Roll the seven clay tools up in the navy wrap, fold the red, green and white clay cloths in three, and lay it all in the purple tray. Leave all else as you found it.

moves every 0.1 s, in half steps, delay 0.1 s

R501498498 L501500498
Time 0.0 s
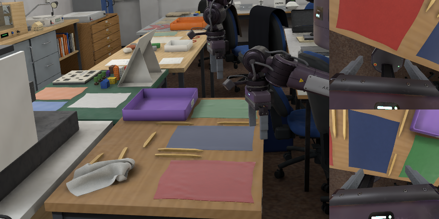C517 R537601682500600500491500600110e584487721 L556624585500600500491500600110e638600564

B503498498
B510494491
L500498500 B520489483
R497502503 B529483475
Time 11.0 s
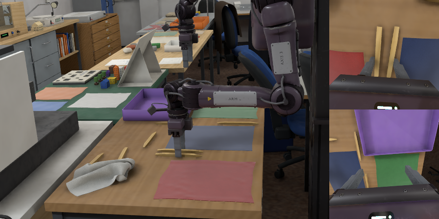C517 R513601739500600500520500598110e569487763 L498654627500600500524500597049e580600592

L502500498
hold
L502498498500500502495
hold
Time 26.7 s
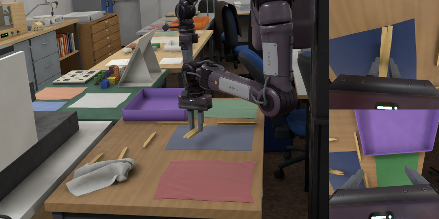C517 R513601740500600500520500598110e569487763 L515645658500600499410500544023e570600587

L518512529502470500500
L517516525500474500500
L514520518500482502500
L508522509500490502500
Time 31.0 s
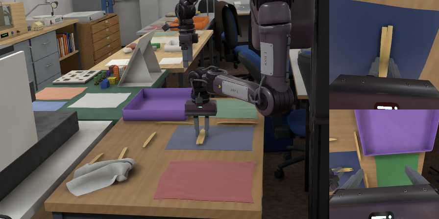C517 R513601739500600500520500598110e569487763 L520654665500600500402500520023e569600589

hold
hold
hold
hold
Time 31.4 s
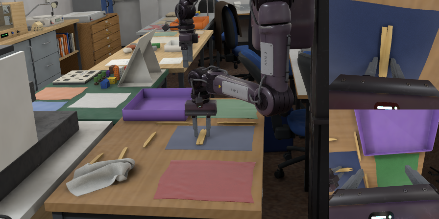C517 R513601739500600500520500598110e569487763 L520653665500600500402500520034e569600589

hold
L502494498
L500488498
L495474497
L487460498
L467462498498502500500
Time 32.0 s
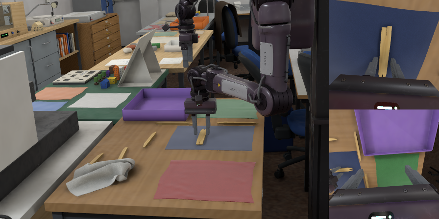C517 R513601739500600500520500598110e569487763 L519649665500600500402500520034e568600590

L444472497496502501500
L426484497494502501500
L418494496494502501500
L414498497494502501500
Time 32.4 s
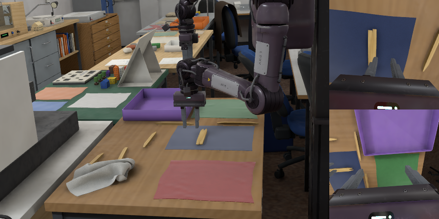C517 R513601740500600500520500598110e569487763 L505644664499600496402500521034e559600597

L414498497496504501500
L414498497496504501500
L416500497495502503500
L422502495496502503500
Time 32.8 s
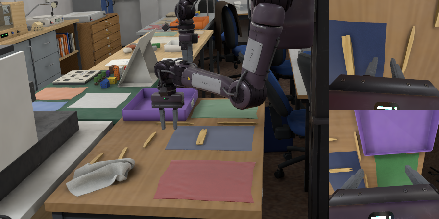C517 R513601740500600500520500598110e569487763 L488645664499600493403501524034e551597603

L434508497496502503500
L458520496
L479530498
L493532497
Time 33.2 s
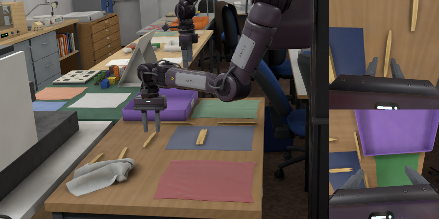C517 R513601740500600500520500598110e569487763 L473647664498599490403501525034e542593609

L500526498
L504518497500502500500
L502508498
L502502498
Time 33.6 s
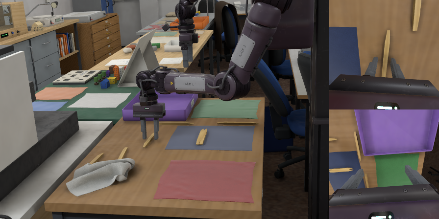C517 R513601739500600500520500598110e569487763 L472654664498599490403501525034e542593610

hold
hold
L502498498500498500495
hold
hold
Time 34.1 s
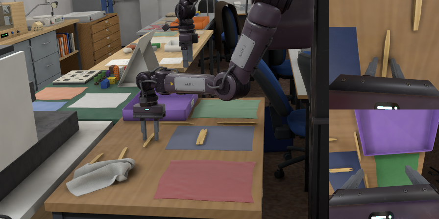C517 R513601739500600500520500598110e569487763 L472654664498599489403501525034e542593610

hold
hold
L502498498500500500495
hold
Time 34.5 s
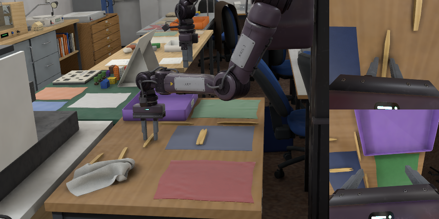C517 R513601740500600500520500598110e569487763 L472654664498599489403501525024e542593610

L502498498500500500495
hold
L502498498500502502495
hold
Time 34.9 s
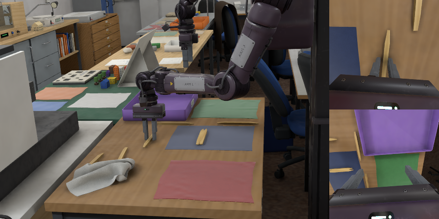C517 R513601740500600500520500598110e569487763 L472654664498599489403501525014e542593610

L504500497502500500496
hold
L502500498500500500497
hold
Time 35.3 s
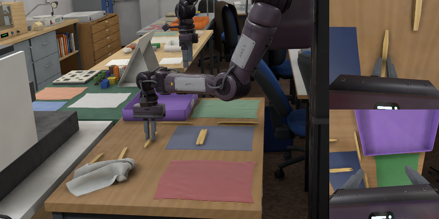C517 R513601739500600500520500598110e569487763 L472654664498599490403500525011e542593610

L502500498500500500497
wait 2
L502496498
L502488498
L508476498
L518466496
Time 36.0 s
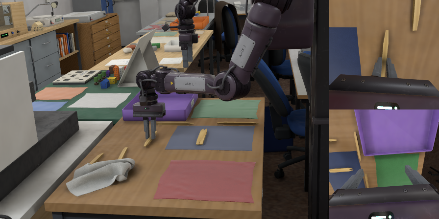C517 R513601740500600500520500598110e569487763 L473651664498599490403501525011e542593609

L536466497500498500500
L554474495
L571484496500498500500
L579494496500498500500
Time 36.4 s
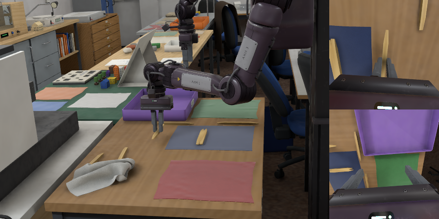C517 R513601739500600500520500598110e569487763 L484646664498599490403500524011e548596604

L583498498500498500500e541514471
L585498497500498500500
L585498495500496500500
L585498495
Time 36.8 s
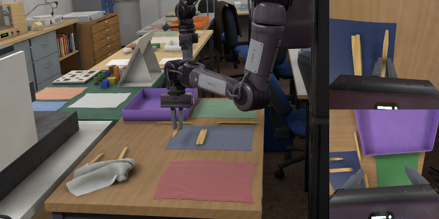C517 R513601739500600500520500598110e569487763 L500645663497599490403500523011e555599598

L583498498500498498500
L581500498500498498500
L569504496500498500500
L555508497500498500500
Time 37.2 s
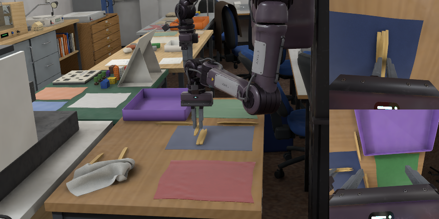C517 R513601739500600500520500598110e569487763 L519645663497599490402500521011e561600588

L534516497
L516520499
L505522497
L504518497
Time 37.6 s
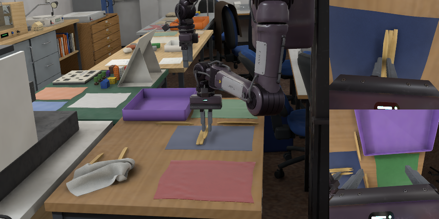C517 R513601740500600500520500598110e569487763 L524650663498599490402500520011e563600587

L502510498
L502504500
hold
L502500498
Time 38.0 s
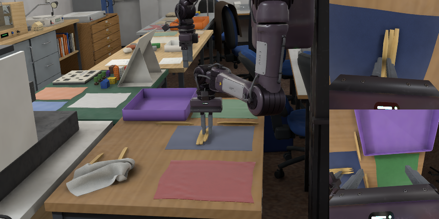C517 R513601739500600500520500598110e569487763 L524651663498599490402500520011e563600587

hold
hold
L502498498500500500523
hold
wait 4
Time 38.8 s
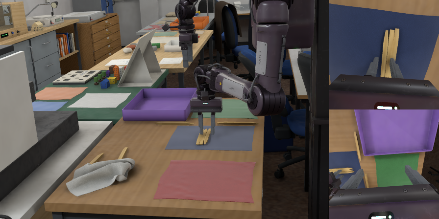C517 R513601739500600500520500598110e569487763 L524651663498599490402500520034e563600587

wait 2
L502496498
L499488496
L493476493
L484466489
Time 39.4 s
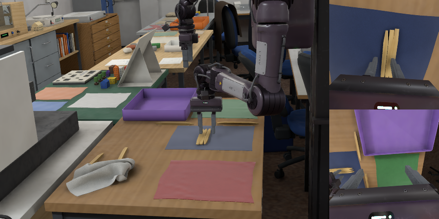C517 R513601740500600500520500598110e569487763 L524650663498599490402500520034e563600587

L465470480502498500500
L445478472
L434488466502498500500
L425494462504496501500
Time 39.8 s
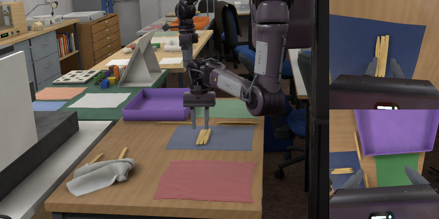C517 R513601739500600500520500598110e569487763 L516644659498600491402500519034e562600587

L423498460
L425498460502498500500
L423498462504498499500
L423498462504496501500
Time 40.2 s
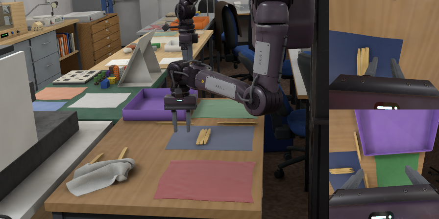C517 R513601739500600500520500598110e569487763 L499644651499600493401500517034e561600590

L423498460
L423498460502498502500
L423498460504498501500
L423498460504496499500
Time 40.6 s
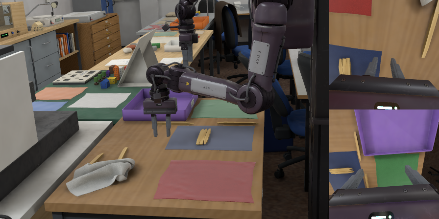C517 R513601739500600500520500598110e569487763 L479644642499600496401500515034e555599596

L423498460
L423498462502498502500
L425498462504498501500
L431500463504496501500
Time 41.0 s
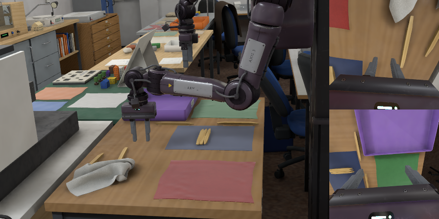C517 R513601740500600500520500598110e569487763 L462644634500600498401500513034e544595601

L445510472
L461520479
L479528486
L493528493
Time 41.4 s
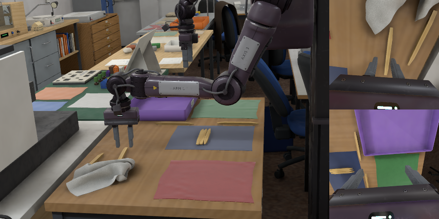C517 R513601739500600500520500598110e569487763 L451647628500600500401500511034e538592602

L500518498
L502508498
hold
hold
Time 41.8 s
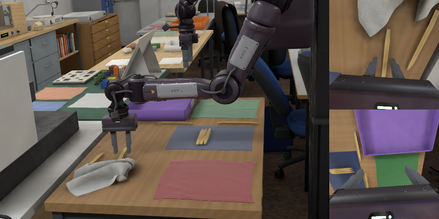C517 R513601740500600500520500598110e569487763 L450651628500600500401500511034e537592603

L502500498
hold
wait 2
L502500498
L500504500
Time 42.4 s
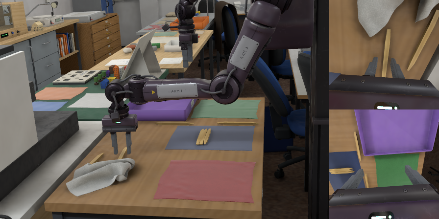C517 R513601739500600500520500598110e569487763 L450651628500600500401500511034e537592603

L498508500
L496510501
L498510500
L500506500502500500500
